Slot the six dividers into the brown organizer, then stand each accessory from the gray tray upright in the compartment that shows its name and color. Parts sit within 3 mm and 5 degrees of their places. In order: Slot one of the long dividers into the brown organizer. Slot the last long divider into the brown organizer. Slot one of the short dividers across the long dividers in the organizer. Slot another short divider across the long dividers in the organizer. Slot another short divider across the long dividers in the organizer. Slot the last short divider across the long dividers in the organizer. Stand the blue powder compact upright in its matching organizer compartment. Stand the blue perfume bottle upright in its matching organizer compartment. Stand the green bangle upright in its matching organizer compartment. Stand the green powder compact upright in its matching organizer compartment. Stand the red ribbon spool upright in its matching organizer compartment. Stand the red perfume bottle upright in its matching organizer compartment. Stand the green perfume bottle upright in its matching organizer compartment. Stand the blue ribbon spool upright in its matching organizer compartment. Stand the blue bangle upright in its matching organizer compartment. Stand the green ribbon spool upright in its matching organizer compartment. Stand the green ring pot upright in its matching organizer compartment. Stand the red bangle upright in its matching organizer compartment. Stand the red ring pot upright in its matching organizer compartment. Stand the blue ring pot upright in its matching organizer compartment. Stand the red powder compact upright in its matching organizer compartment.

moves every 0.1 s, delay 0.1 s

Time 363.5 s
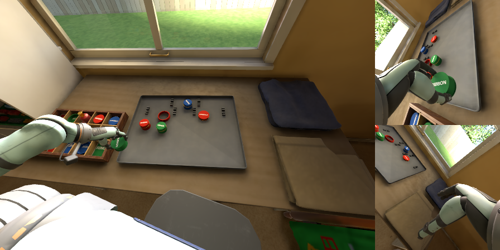C556 R601555253500600499492501600081t513490603i518589604m503590605e597519159 L419611306500600500422500437030t513490604i513433605m505463555e364558231

L455486521e501509499
L454492522e501514504
L454496522e500509510
L454499522e499504514
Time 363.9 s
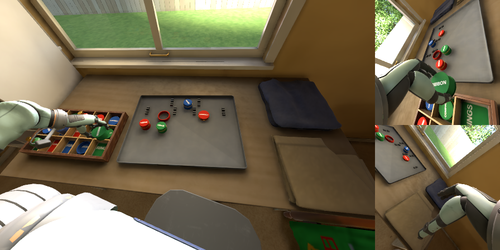C556 R601555253500600500492500600081t513490603i518589604m503590605e597519158 L399607316501600500422500437030t513490604i513433605m505463553e365562232

L454500522
L454502522
L456505521
L464513517500499501500
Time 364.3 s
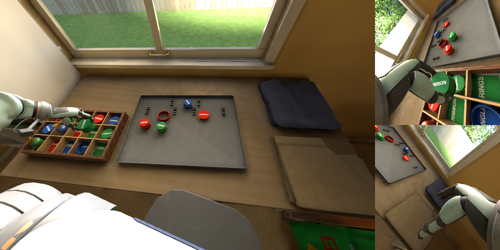C556 R601555253500600500492500600081t513490603i518589604m503590605e597519158 L380609325501600500422501437030t513490604i513433605m505463553e364563241

L474522512
L486525506
L496524501
L500514499
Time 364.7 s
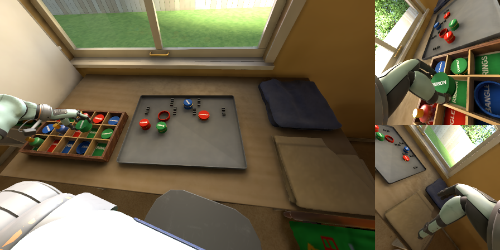C556 R601555253500600499492501600081t513490603i518589604m503590605e597519158 L372620328501600499423500436030t513490604i513433605m505463553e365568245

hold
hold
hold
hold
L500503498
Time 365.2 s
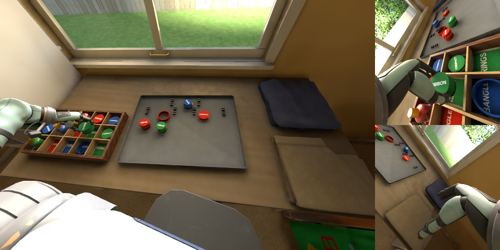C556 R601555253500600499492501600081t513490603i518589604m503590605e597519158 L373621329500600500423500436030t513490604i513433605m505463553e365569245

L500507498
L500511499
L500513499
L500513499
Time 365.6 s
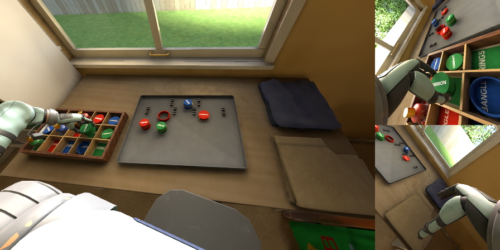C556 R601555253500600499492501600081t513490603i518589604m503590605e597519158 L372625328500600500423500436030t513490604i513433605m505463553e366572245

L500512499
L501510499
L501507499
L500503499
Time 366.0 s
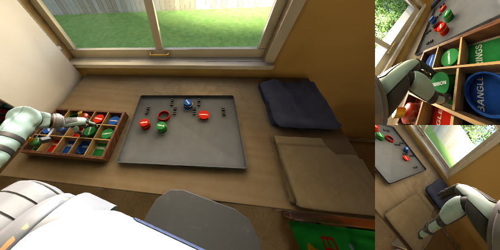C556 R601555253500600499492501600081t513490603i518589604m503590605e597519158 L373631328500600500423500436030t513490604i513433605m505463553e367576246

L500500499t501491499i500509499m500499499
Lt500497500i500503500m500499500
Lt500501500i500499500m500501500
Lt500501500m500501501
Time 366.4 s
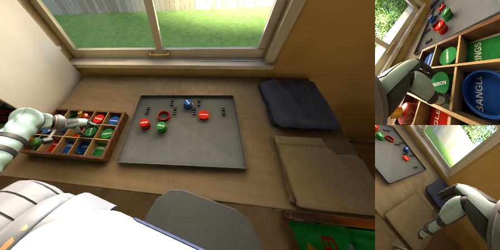C556 R601555253500600499492500600081t513490603i518589604m503590605e597519158 L372632328500600500423500436032t513492604i513432605m505463553e367576246

Lt500502500i500498500
Lt500502500i500498500
Lt500505500i500494500m500500501
Li500494500m500500505
Lt500503500
Lm500500505
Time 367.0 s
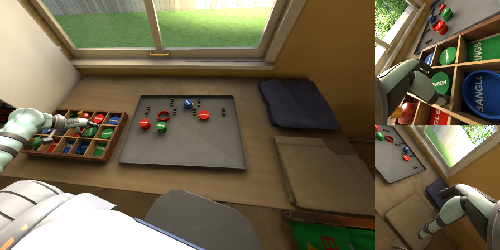C556 R601555253500600499492501600081t513490603i518589604m503590605e597519158 L372632328500600500423500436040t513497604i512425605m505464557e367576246

Lm500500504
Lm500500504
hold
hold
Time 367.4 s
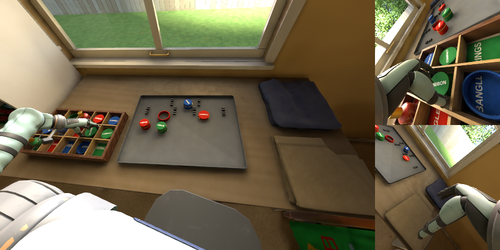C556 R601555253500600499492501600081t513490603i518589604m503590605e597519158 L372632328500600500423500436040t513497604i512425605m505464562e367576246

L500485500
L502471500t500499500
L510462499500501500500
L521460500500503500500
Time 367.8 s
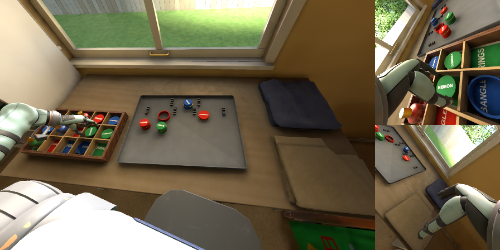C556 R601555253500600499492501600081t513490603i518589604m503590605e597519158 L374622328500600500423500437040t513497604i512425605m505464562e366570245

L534468501500505500500
L545478502500507499500
L551485503500509499500e499489512
L552491503500510500500e500490517
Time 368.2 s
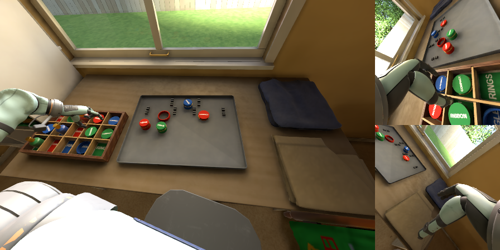C556 R601555253500600499492501600081t513490603i518589604m503590605e597519158 L392612330500600500417500445040t513497604i512425605m505464562e364563247

L553495503500510500500e501492520
L553497502500510499500e503493525
L553498502500511499500e504491528
L553498503500511499500e506491531
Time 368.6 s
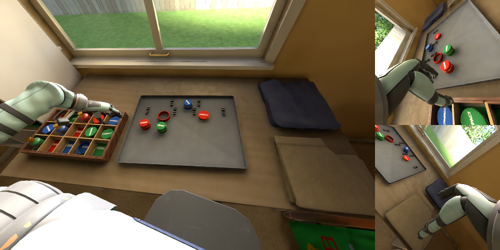C556 R601555253500600499492501600081t513490603i518589604m503590605e597519158 L415611331499600499409499459040t513497604i512425605m505464562e365559258

L553499503500511499500e509492535
L553500503501510499500
L552502502501510499500
L551504502501509499500
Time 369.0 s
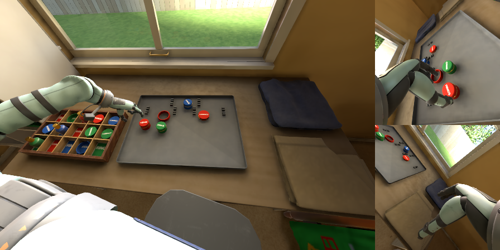C556 R601555253500600499492501600081t513490603i518589604m503590605e597519158 L438612332499600500404499473040t513497604i512425605m505464562e370556273

L548509503500508499500
L543514503500507499500
L531518502501505499500
L518519500
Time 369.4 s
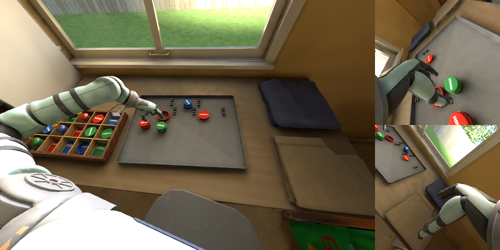C556 R601555253500600499492501600081t513490603i518589604m503590605e597519158 L456618334499600500401499483040t513497604i512425605m505464562e377568285

L508512499
hold
hold
hold
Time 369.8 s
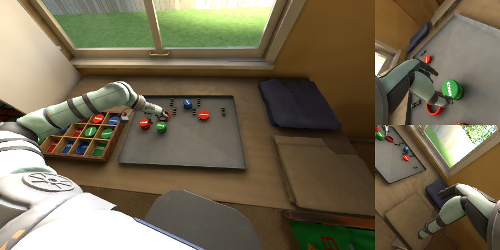C556 R601555253500600500492500600081t513490603i518589604m503590605e597519158 L458621334500600500401500483040t513497604i512425605m505464562e379571286

L500507500
L500516500
L499518500
L499517500
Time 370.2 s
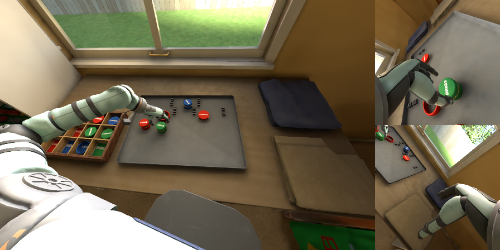C556 R601555253500600499492501600081t513490603i518589604m503590605e597519158 L458627334500600500401500483040t513497604i512425605m505464562e379575286

L500514499
L500510499500500500500e503512497
L500506499
L500502499
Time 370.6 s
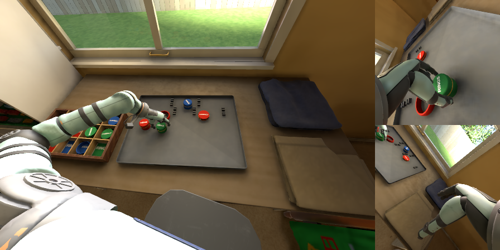C556 R601555253500600500492500600081t513490603i518589604m503590605e597519158 L458632334500600500401500483040t513497604i512425605m505464562e380579285

hold
hold
Lt500495500i500506500
hold
Li500505500
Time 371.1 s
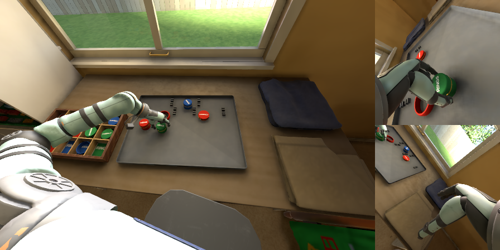C556 R601555253500600499492501600081t513490603i518589604m503590605e597519158 L458633334500600500401500483036t513494604i512428605m505464562e381580285

Lt500497500i500505500
Lt500497500i500505500
Lt500496500i500505500
Lt500498500i500502500
Lt500494500i501506500m500500499
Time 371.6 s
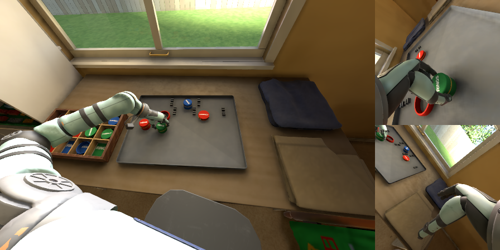C556 R601555253500600499492501600081t513490603i518589604m503590605e597519158 L458633334500600500401500483030t513491604i512433605m505464562e381579285

Lt500490499i501510499m500500497
Lt501489499i501511499
L499498499t501487499i501512498m500500497
L499496499m500500497
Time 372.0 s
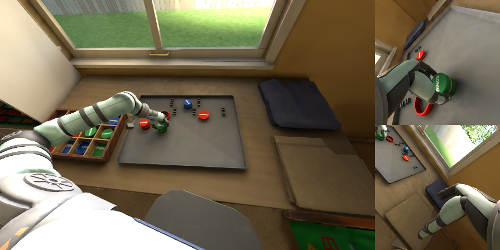C556 R601555253500600499492501600081t513490603i518589604m503590605e597519158 L458633334500600500401500483029t513490604i513434605m505464560e381579285

L500488499
L500477499m500500497
L495468499
L488464500
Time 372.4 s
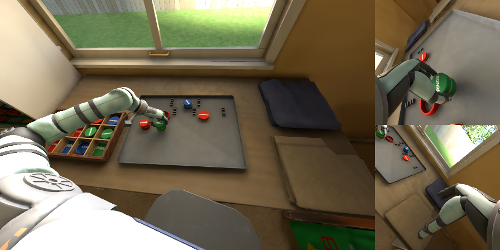C556 R601555253500600499492501600081t513490603i518589604m503590605e597519158 L457624334500600500401500483029t513490605i513434605m505463556e379573285

L475469499500499500500t501488499m500500498
L460481498500498500500
L451490496500497500500
L448495492500496500500m500499498e483478467
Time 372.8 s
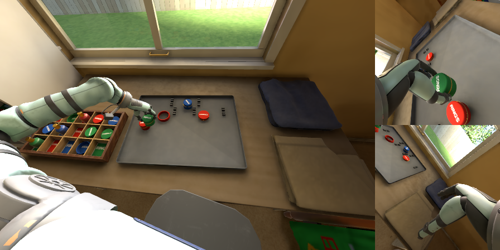C556 R601555253500600499492500600081t513490603i518589604m503590605e597519158 L442615333500600500402500480029t513490605i513434605m505463554e371559277

L449498489499495500500
L450499486499493500500
L451499483500492501500
L451499479500491501500
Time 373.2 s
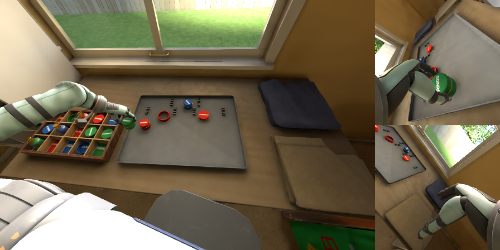C556 R601555253500600499492501600081t513490603i518589604m503590605e597519158 L423615329501600500404501473029t513490605i513434605m505462553e367556265

L452500476500491501500
L454501473500490501500
L458502471499490501500
L462504470499491501500
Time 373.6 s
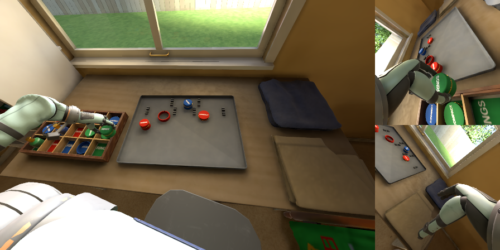C556 R601555253500600499492501600081t513490603i518589604m503590605e597519158 L401615317500600500409500458029t513490605i513434605m505462553e364561240

L469506473500492500500
L477509477500494500500
L486508485499496501500
L494504493
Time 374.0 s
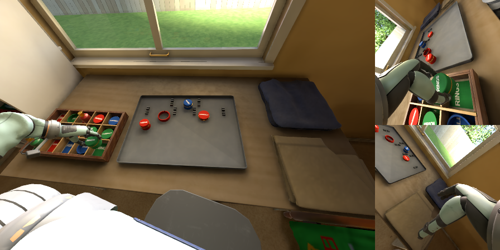C556 R601555253500600500492500600081t513490603i518589604m503590605e597519159 L390619308500600500414500450029t513490605i513434605m505462553e366563227

hold
hold
hold
L500503500
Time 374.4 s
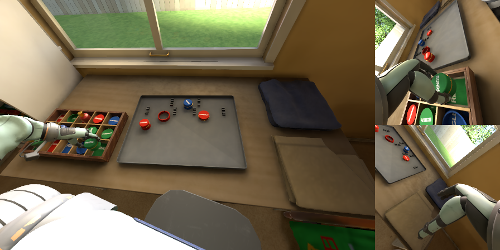C556 R601555253500600499492500600081t513490603i518589604m503590605e597519158 L390619307500600500414500450029t513490605i513434605m505462553e366563227

L500507500
L500511500
L500513500
L500514499
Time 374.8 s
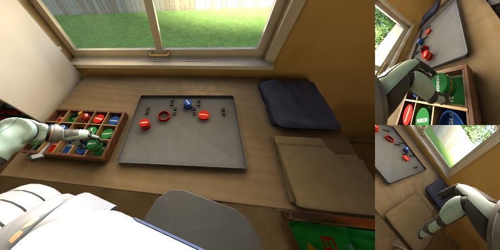C556 R601555253500600500492500600081t513490603i518589604m503590605e597519158 L390625307500600500414500450029t513490605i513434605m505462553e366566228

L501513499
L500510500
L500507500
L501503499
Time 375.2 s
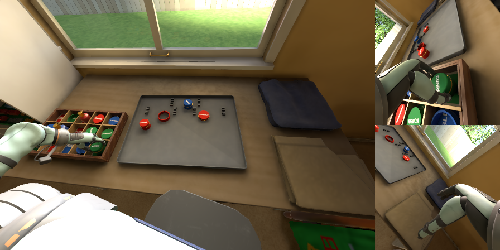C556 R601555253500600500492500600081t513490603i518589604m503590605e597519158 L390630308500600500414500450029t513490605i513434605m505462553e367570228

L500500499t501491499i501508499
Lt500497500i500503500
Lt500501500i500499500
Lt500501500i500499500
Lt500502500i500498500
Lt500502500i500498500
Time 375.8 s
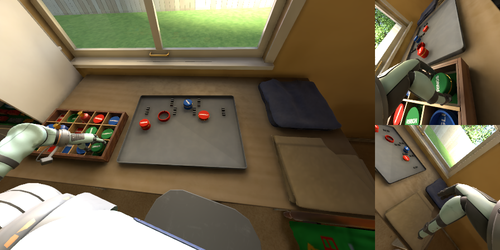C556 R601555253500600500492500600081t513490603i518589604m503590605e597519158 L390631307500600500414500450033t513493605i513432605m505462553e367570228

Lt500505500i500494500m500500502
Lt500503500m500501505
Lt500501500m500502506
Li500499500m500501506
Lm500500505
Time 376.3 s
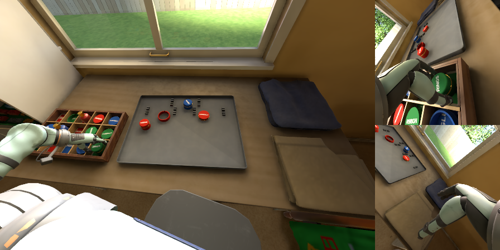C556 R601555253500600500492500600081t513490603i518589604m503590605e597519159 L390631307500600500414500450038t513495605i513427605m505464558e367570228

hold
hold
L500484499
L502471502t500503500i500497500
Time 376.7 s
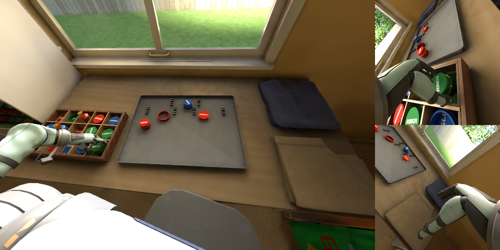C556 R601555253500600499492501600081t513490603i518589604m503590605e597519158 L390628307500600500414500449037t513495605i513426605m505464562e367568227

L514472515500499500500t500509500i500491500m500500501
L527479528500498500500t500509500i500491500
L535487536500498500500
L539493537500497499500i500498500
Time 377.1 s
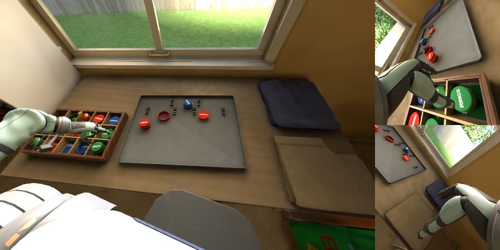C556 R601555253500600500492500600081t513490603i518589604m503590605e597519159 L400619318499600499415499448051t513504605i512417605m505464563e364563239

L541496536501497499500t500501500
L542497534501497500500e504485548
Re500503500 L544497532501496500500e507482551
Re501502500 L546498531501496499500e512484551
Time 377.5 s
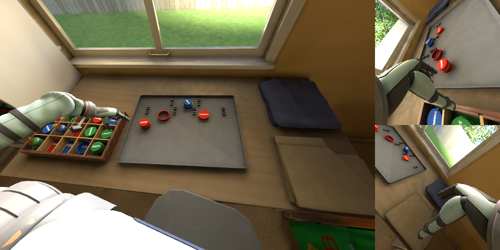C556 R601555253500600499492501600081t513490603i518589604m503590605e597519158 L418618333499600499418499443052t513505605i512416605m505464563e365556260

Re502500500 L547498529501497499500e515491548
Re499496500 L546499527501497499500e516509543
L547500525501496499500e518528537
L550502523501497500500
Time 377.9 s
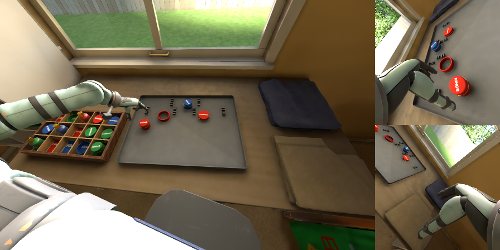C556 R601555253500600499492501600081t513490603i518589604m503590605e597519158 L438619346500600499421499439052t513505605i512416605m505464563e372559279

L549505520501498500500
L545509516501498499500
L532515510
L519518504501499500500
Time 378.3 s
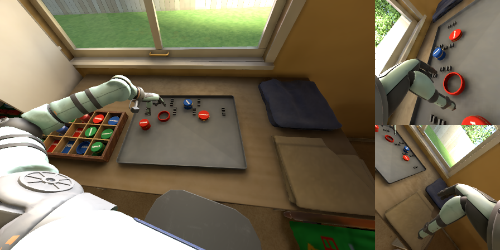C556 R601555253500600499492501600081t513490603i518589604m503590605e597519158 L455622352500600499422500437052t513505605i512416605m505464563e380571289

L508512500
L502503499
hold
hold
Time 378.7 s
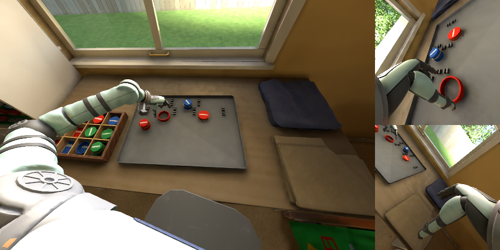C556 R601555253500600500492500600081t513490603i518589604m503590605e597519158 L458627353500600500423500436052t513505605i512416605m505464563e384576292

L500506500
L500513501
L500515500
L500515499
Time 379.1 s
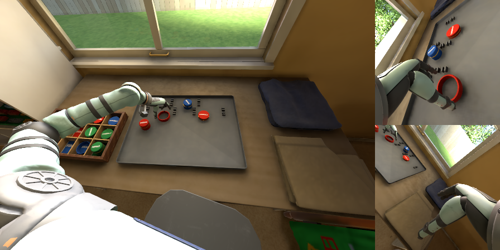C556 R601555253500600499492501600081t513490603i518589604m503590605e597519158 L458631354500600500423500436052t513505605i512416605m505464563e385578291

L499512499
L499508499
L500504499
L500502499
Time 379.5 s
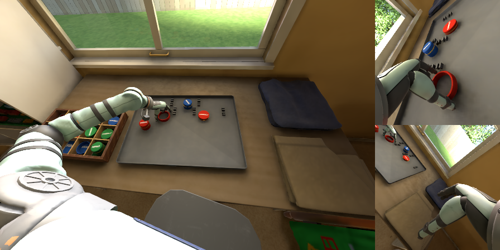C556 R601555253500600499492500600081t513490603i518589604m503590605e597519158 L458636354500600500423500436052t513505605i512416605m505464563e386582291

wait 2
Lt500498500i500502500
Lt500495500i500504500
Li500504500
Lt500496500i500504500
Lt500496500i500504500
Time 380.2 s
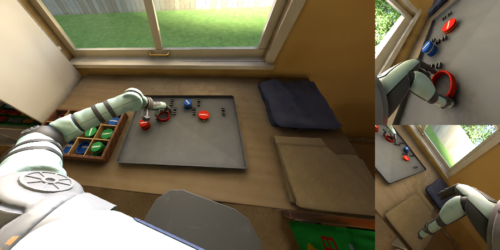C556 R601555253500600499492500600081t513490603i518589604m503590605e597519158 L458637354500600500423500436046t513500605i512421606m505464563e386582291

Lt500496500i500504500
Lt500496500i500504500
Lt500498500i500502500
Lt500494501i500506501m500500498
Lt501489501i501510501m500500497
hold
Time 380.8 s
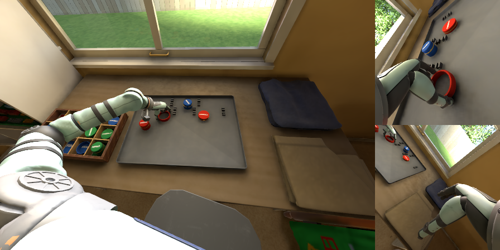C556 R601555253500600499492500600081t513490603i518589604m503590605e597519158 L458637354500600500423500436041t513498605i513424606m505464561e386582291

L500497499t500490500i501510500m500500497
L500493500m500500497
L500482500
L499471499m500500497
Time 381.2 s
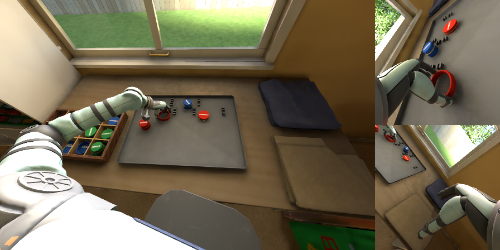C556 R601555253500600499492501600081t513490603i518589604m503590605e597519158 L458633354500600500423500436041t513497605i513425606m505464558e386580291

L497461499
L492455499
L477460500t501490500m500500498
L462469501
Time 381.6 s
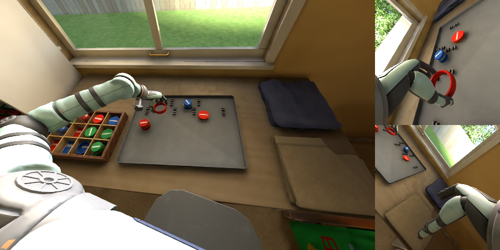C556 R601555253500600499492501600081t513490603i518589604m503590605e596519158 L453616354500600500423500436041t513497605i513425606m505464555e380568290

L454479500e481472479
L450487499m500499499e483475477
L448492498e485478476
L448495496e487481476
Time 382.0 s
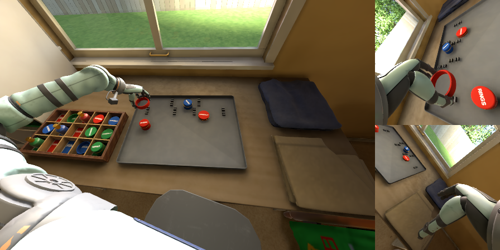C556 R601555253500600499492500600081t513490603i518589604m503590605e597519158 L435610354500600500423500436041t513497605i513425606m505463554e374558283

L448497494
L448499492
L448499491
L448500489
